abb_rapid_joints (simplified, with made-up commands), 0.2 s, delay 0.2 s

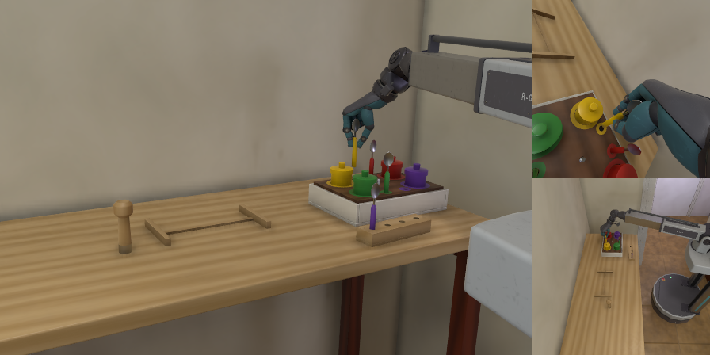R joints 7 91 280 30 -67 -55, 877 -6 160, 0 1 -100, 74 67 0, 1, tips 14 39 121, 24 58 122, 6 51 122, -8 29 64, -17 31 56. Torso joints 713. Base. Camera -462 670 464, 92 -30 -26, -31 -95 2
MoveAbsJ [7.0,90.5,279.7,29.9,-67.2,-55.1], v10, fine, tool0;
g_MoveTo 0.8;
Set_thumb [14.4,38.6,121.4];
Set_index [23.9,57.5,121.8];
Set_middle [6.0,51.2,121.6];
Set_ring [-8.0,29.1,64.1];
Set_little [-17.3,31.0,56.5];
Set_torso [713.1];
Set_base [0.0,0.0,0.0];

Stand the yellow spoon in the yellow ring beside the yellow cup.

MoveAbsJ [7.0,89.2,286.4,30.0,-65.6,-55.3], v150, fine, tool0;
g_MoveTo 0.0;
Set_thumb [16.2,50.1,117.5];
Set_index [22.0,48.7,118.9];
Set_middle [5.8,47.8,119.8];
Set_ring [-8.4,29.3,63.2];
Set_little [-16.7,31.1,56.9];
